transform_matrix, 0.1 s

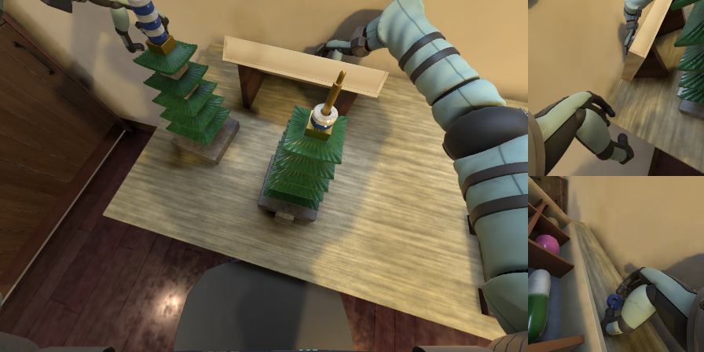R 755 -168 -2, -17 37 -91, 91 41 0, 17, tips 14 18 91, 14 60 91, 5 36 62. L 662 237 133, -1 0 -100, -70 72 0, 22, tips 14 -16 90, 14 -63 92, 6 -37 63. Base. Head 0 46. Camera 260 0 378, 38 0 -93, 0 -100 0
right matrix: -0.370 0.913 -0.169 0.755 0.835 0.407 0.371 -0.168 0.407 -0.004 -0.913 -0.002; gripper: 0.017; thumb: 0.014 0.018 0.091; index: 0.014 0.060 0.091; middle: 0.005 0.036 0.062
left matrix: -0.717 -0.697 -0.006 0.662 -0.697 0.717 0.001 0.237 0.003 0.005 -1.000 0.133; gripper: 0.022; thumb: 0.014 -0.016 0.090; index: 0.014 -0.063 0.092; middle: 0.006 -0.037 0.063
base: 0.000 0.000 0.000
head: -0.001 0.798

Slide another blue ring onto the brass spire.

right matrix: -0.370 0.913 -0.170 0.755 0.835 0.407 0.370 -0.168 0.407 -0.005 -0.913 -0.003; gripper: 0.012; thumb: 0.014 0.021 0.091; index: 0.014 0.055 0.091
left thumb: 0.013 -0.016 0.091; middle: 0.006 -0.037 0.062
